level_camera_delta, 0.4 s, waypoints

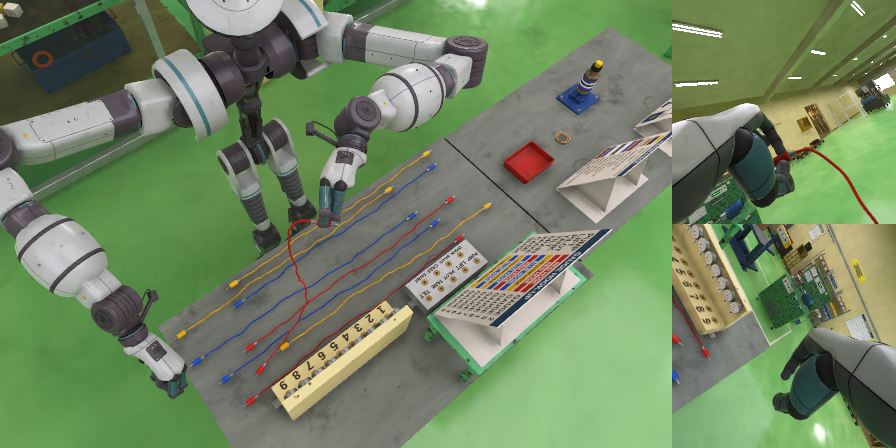R -419 1256 233, -17 90 -39, 85 -7 -52, 13, tips 21 34 153, 23 81 155, 9 54 93. L -25 883 477, -20 64 -74, 4 76 65, 2, tips 25 -41 133, 27 -72 135, 9 -56 79. Base. Camera 1580, 0 88 48, 100 0 0

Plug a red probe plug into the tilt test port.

R500500500500500500501t500499501i500500500m500500500 L570594598519485502498t502494498i501504498m500500500 B500500500
